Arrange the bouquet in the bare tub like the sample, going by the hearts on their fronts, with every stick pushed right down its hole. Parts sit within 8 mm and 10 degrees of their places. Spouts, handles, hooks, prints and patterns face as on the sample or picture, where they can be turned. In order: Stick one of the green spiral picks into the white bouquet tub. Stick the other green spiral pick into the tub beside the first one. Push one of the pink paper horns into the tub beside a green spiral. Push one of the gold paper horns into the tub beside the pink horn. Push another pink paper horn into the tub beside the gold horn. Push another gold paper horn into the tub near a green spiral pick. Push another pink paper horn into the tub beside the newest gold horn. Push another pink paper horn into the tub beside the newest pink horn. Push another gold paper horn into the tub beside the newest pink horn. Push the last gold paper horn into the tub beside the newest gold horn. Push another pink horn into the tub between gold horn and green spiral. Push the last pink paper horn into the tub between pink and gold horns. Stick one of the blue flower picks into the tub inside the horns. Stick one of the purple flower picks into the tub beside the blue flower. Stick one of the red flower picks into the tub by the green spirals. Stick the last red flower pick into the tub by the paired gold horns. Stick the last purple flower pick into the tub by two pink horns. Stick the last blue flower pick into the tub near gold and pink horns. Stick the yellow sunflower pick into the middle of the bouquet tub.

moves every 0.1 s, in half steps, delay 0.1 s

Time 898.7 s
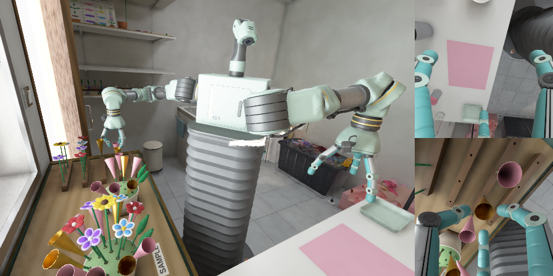C521 R391604473500600500588500548047t500469647i527516647m473515647e421547537 L601566360500600500408500539142t500582647i571459647m429459647e535521347

R503512500
R503528500499498502500
R503538500
R504536501
R503522502
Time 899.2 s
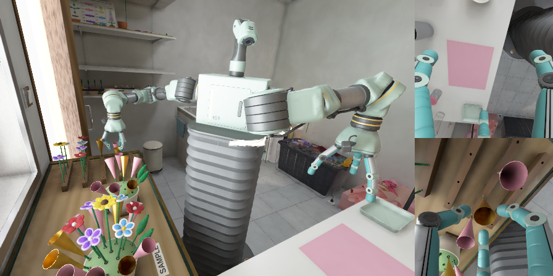C521 R391609473500600500587500549047t500469647i527516647m473515647e422549537 L601566360500600500408500539142t500582647i571459647m429459647e534521347

hold
R502500501
R503498500
hold
Rt500504500i496497500m504498500
Rt500505500i495497500m505498500
Rt500505500i495497500m505498500
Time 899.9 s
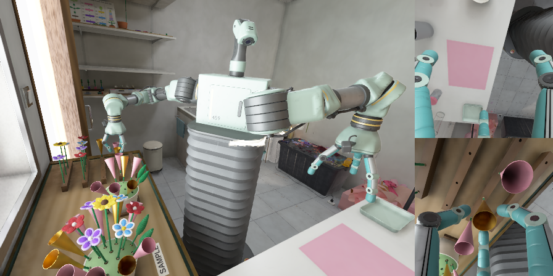C521 R392611473500600500587500549043t500471647i525515647m474515647e422549537 L601566360500600500408500539142t500582647i571459647m429459647e535521347

Rt500505500i496498500m505497500
Rt500503499i496498498m504497498
Rt500502500i498499500m502499500
Rt500503499i496498499m503498499
hold
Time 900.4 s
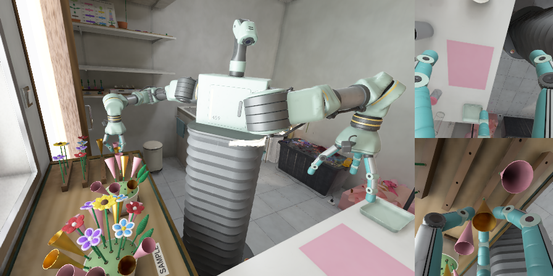C521 R392611473500600500587500549033t500476647i521512647m479512647e422549537 L601566360500600500408500539142t500582647i571459647m429459647e535521347

Rm504498499
Ri497498499
hold
hold
R503476502e497496498
